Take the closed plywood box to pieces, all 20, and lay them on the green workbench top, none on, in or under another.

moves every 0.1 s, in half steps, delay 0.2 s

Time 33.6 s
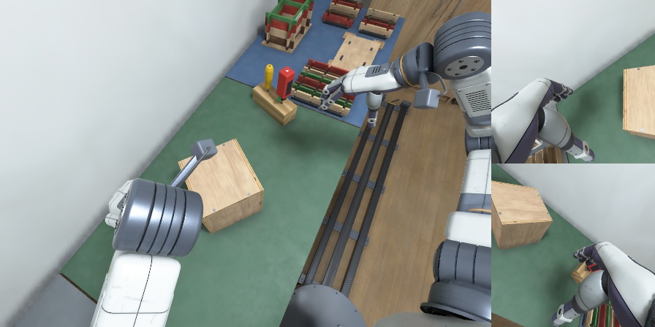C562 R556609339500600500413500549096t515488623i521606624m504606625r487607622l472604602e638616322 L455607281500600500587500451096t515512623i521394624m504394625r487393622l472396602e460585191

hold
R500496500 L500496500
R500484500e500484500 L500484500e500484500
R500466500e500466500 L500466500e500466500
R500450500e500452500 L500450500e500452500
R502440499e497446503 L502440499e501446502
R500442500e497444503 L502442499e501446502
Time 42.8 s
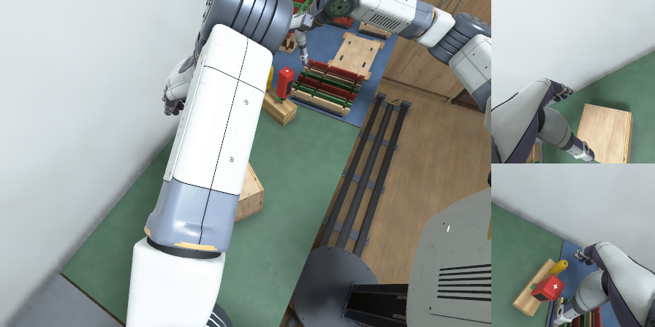C562 R531625411500600500427500568096t515488623i521606624m504606625r487607622l472604602e629596381 L479586321513599508594490466096t515512623i521394624m504394625r487393622l472396602e482564231

L486540462512468474500
L487540461512468474500
L487538461512470474500
L487538461513470473500
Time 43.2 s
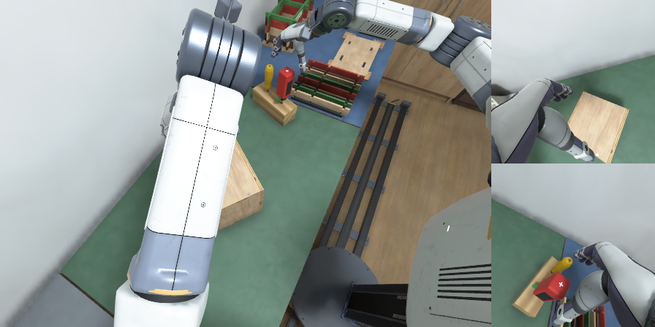C562 R531628411499600501427499568096t515488623i521606624m504606625r487607622l472604602e630596381 L477592315525595519596478482096t515512623i521394624m504394625r487393622l472396602e478572223

L487538461513468473500e488538449
L489540462512468474500
L489540462512470474500
L489540462512470474500
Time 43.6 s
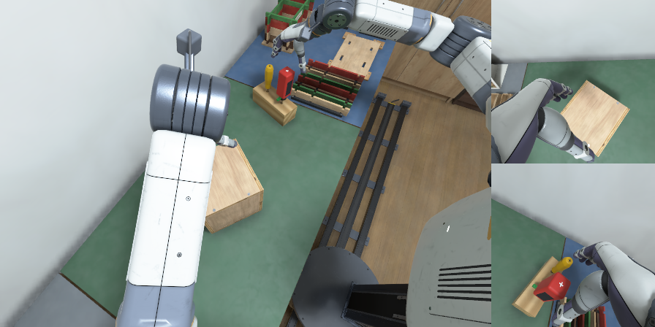C562 R531628411499600501427499568096t515488623i521606624m504606625r487607622l472604602e630596381 L475599308536587533592462499096t515512623i521394624m504394625r487393622l472396602e476580213

L487540461513470475500
L487538461513468475500
L489540459512468474500
L490538461512470474500
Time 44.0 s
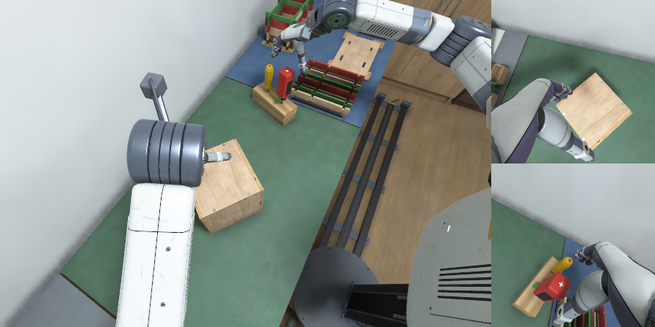C562 R531628411499600501427499568096t515488623i521606624m504606625r487607622l472604602e630596381 L473607302542577548584447513096t515512623i521394624m504394625r487393622l472396602e476588203

L490540461512470474500
L491540462512470474500
L490542461512470474500
L492544460512470474500
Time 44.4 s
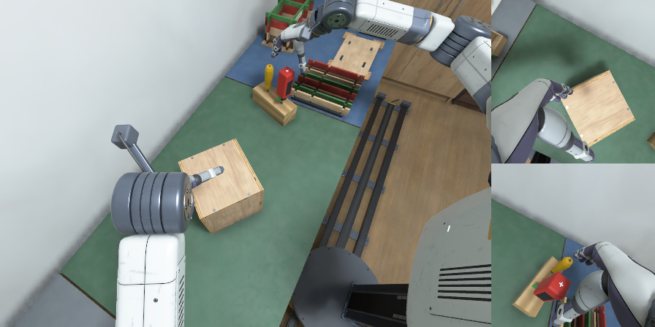C562 R531628411499600501427499568096t515488623i521606624m504606625r487607622l472604602e630596381 L472614295543566562569432524096t515512623i521394624m504394625r487393622l472396602e477596192

L489548457513468475500
L488566449512470477500e527534424
L484584442511476480500e533532419
L485596439508484485500
